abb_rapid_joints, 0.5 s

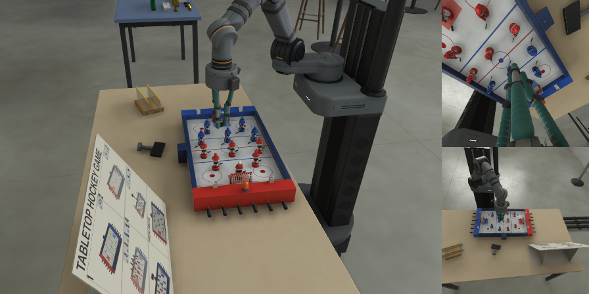R joints 4 -42 26 99 -18 64 -68, 511 209 127, 1 -1 -100, 100 -2 1, 20. Torso joints 709. Base. Camera 703 1269 739, -15 -82 -55, -98 17 1
MoveAbsJ [4.1,-41.5,26.0,99.5,-18.3,63.8,-68.3], vmax, fine, tool0;
g_MoveTo 20.5;
Set_torso [709.1];
Set_base [0.0,0.0,0.0];

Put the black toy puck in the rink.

MoveAbsJ [2.7,-46.0,28.8,106.3,-15.0,52.3,-58.1], vmax, fine, tool0;
g_MoveTo 14.6;
Set_base [0.0,0.1,0.0];
